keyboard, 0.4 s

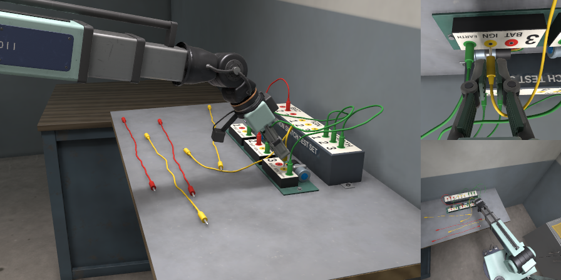R 154 400 999, 55 82 15, -26 0 96, 11. Base. Camera 478, 0 35 94, 100 0 0

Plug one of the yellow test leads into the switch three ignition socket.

> d1 f4 x11
